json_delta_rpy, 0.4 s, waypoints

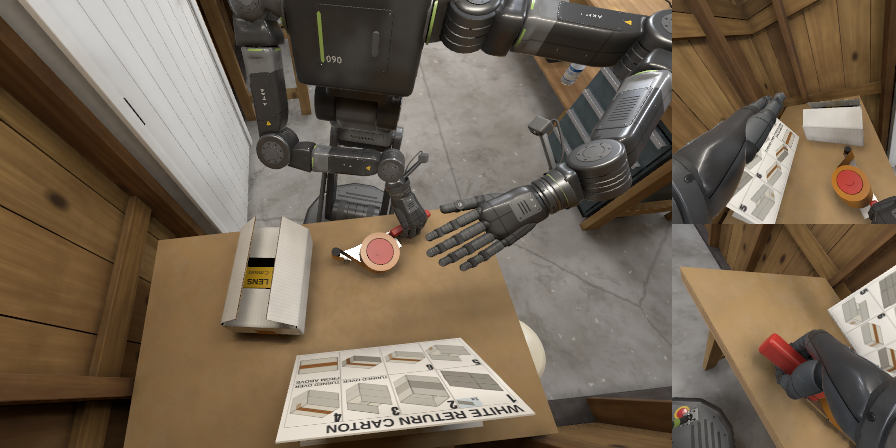R 235 214 13, 0 0 -100, 67 74 0, 0, tips 17 43 120, 21 54 123, 4 49 121, -12 57 120, -28 60 109. L 397 267 341, 4 -49 -87, -70 60 -37, 30, tips 56 -104 75, 27 -143 97, 4 -153 102, -18 -145 97, -40 -123 85. Base. Camera 694 134 874, -43 -14 -89, -23 97 -4

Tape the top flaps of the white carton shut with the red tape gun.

{"right": {"position": {"x": 0.0, "y": 0.0, "z": 10.0}, "rotation": {"roll": 5.0, "pitch": 5.4, "yaw": 0.4}, "thumb": {"thumb_x": 0.2, "thumb_y": 18.8, "thumb_z": -7.9}, "index": {"index_x": -1.3, "index_y": -14.1, "index_z": -5.8}, "middle": {"middle_x": 0.0, "middle_y": -1.2, "middle_z": -0.1}, "ring": {"ring_x": 0.0, "ring_y": -2.2, "ring_z": 0.0}, "little": {"little_x": 1.3, "little_y": -5.2, "little_z": -1.3}}, "left": {"position": {"x": -0.3, "y": 0.1, "z": -0.9}, "thumb": {"thumb_x": 0.1, "thumb_y": 0.2, "thumb_z": 0.2}, "index": {"index_x": 0.0, "index_y": -0.1, "index_z": -0.1}, "middle": {"middle_x": 0.0, "middle_y": 0.7, "middle_z": 0.4}, "ring": {"ring_x": 0.0, "ring_y": -0.1, "ring_z": -0.1}, "little": {"little_x": -0.1, "little_y": 0.0, "little_z": 0.0}}, "base": {"forward": 0.2, "left": -0.2, "turn_left": 0.0}}
